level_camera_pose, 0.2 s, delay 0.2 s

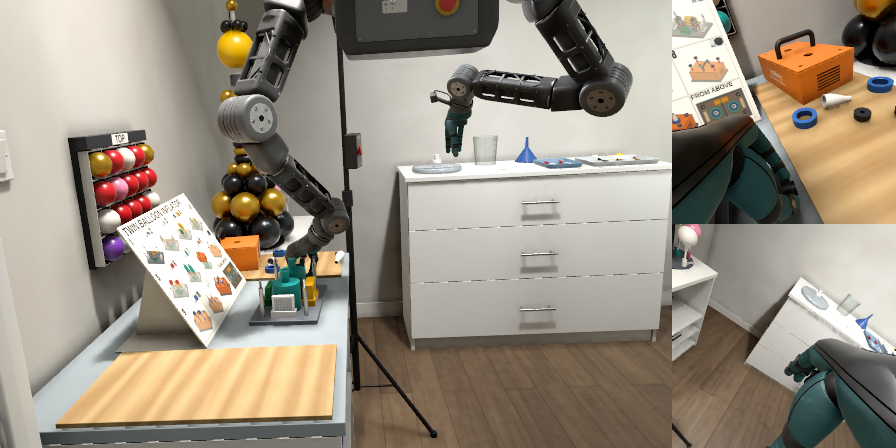R 341 152 1591, 0 100 0, 7 0 100, 96, tips 15 -12 123, 21 106 124, 4 106 125, -13 107 122. L -116 453 1416, 4 94 33, 99 0 -12, 9, tips 15 -29 124, 15 -61 125, 7 -44 69, -10 -40 61. Base. Camera 476, -1 22 98, 100 6 0
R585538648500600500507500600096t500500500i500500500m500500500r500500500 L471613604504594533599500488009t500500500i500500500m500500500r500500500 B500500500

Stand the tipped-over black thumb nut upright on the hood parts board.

L471606604498594533598507483000t501489497i501511497m500500497r500499497
